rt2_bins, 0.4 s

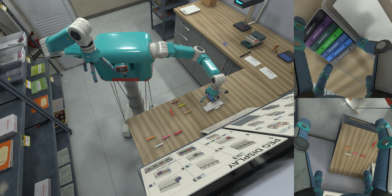R 352 -24 502, 0 0 -100, 0 100 0, 126, tips 0 -73 123, 72 0 123, 0 72 123, -72 0 123. L 190 662 22, 1 0 -100, 88 48 1, 61, tips 0 37 123, 80 0 120, 0 -37 123, -79 0 120. Base. Camera 873 300 1027, -55 -11 -83, -7 99 -8

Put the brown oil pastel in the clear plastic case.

0 128 128 128 128 128 128 0 128 128 128 128 128 128 128 128 128 128 128 128 128 127 135 128 128 127 118 128 130 128 138 128 122 128 126 128 116 128 121 128 128 128
